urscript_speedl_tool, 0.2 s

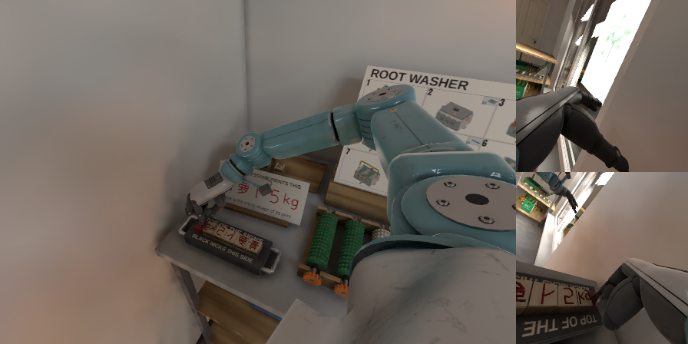R -142 492 389, -27 96 -12, -86 -29 -43, 0, tips 21 44 81, 18 45 124, 6 43 74. L -412 465 -129, -82 35 46, 54 15 83, 96, tips 15 12 123, 21 -106 124, 4 -106 125. Base. Head -50 41. Camera 549, 0 65 76, 100 0 0

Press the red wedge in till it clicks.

speedl(in_tool([0.000, 0.007, -0.034, 0.00, 0.00, 0.00]), a=5) # right
rq_move(255) # right
set_thumb([0.000, 0.000, 0.000]) # right
set_index([0.000, 0.000, 0.000]) # right
set_middle([0.000, 0.000, 0.000]) # right
speedl(in_tool([0.000, 0.000, 0.000, 0.00, 0.00, 0.00]), a=5) # left
rq_move(0) # left
set_thumb([0.000, 0.000, 0.000]) # left
set_index([0.000, 0.000, 0.000]) # left
set_middle([0.000, 0.000, 0.000]) # left
set_base([0.000, 0.000, 0.00])
set_head([0.00, 0.00])
